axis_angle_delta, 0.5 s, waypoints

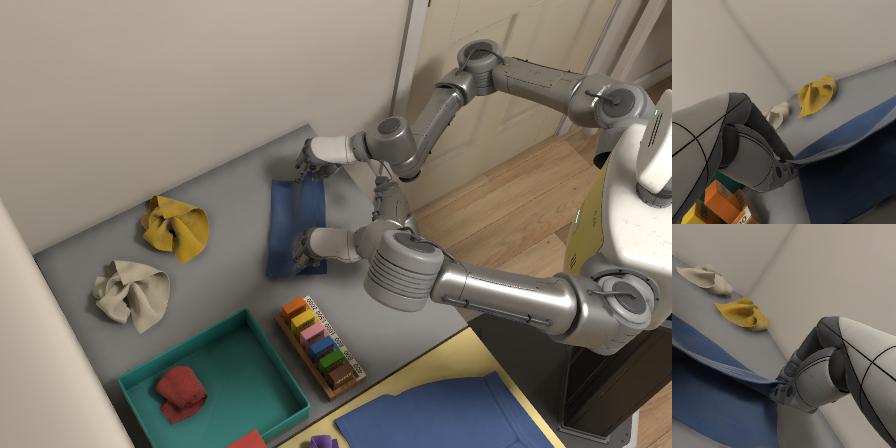R 711 -56 52, 44 12 -89, 86 24 46, 0, tips 17 41 135, 18 57 136, 7 48 68, -11 46 60. L 655 141 52, 44 13 -89, -86 -23 -46, 0, tips 17 -42 133, 18 -57 134, 7 -48 68, -11 -47 60. Base. Camera 452 919 1504, 9 -52 -85, -96 -26 6

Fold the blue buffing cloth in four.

right position: -0.1 -0.8 -1.5; rotation: 0.25 -0.68 0.69 4.0; thumb: 0.2 2.1 -0.8; index: 0.4 -2.1 -0.9; middle: 0.0 0.0 0.0; ring: 0.0 -0.1 0.1
left position: -1.4 -1.2 -1.4; rotation: 0.10 -0.73 0.68 3.6; gripper: 0.1; thumb: 0.1 -1.4 -0.5; index: 0.2 1.4 -0.6; middle: 0.0 0.1 0.1; ring: 0.0 0.0 0.0
base: 0.0 0.0 0.0
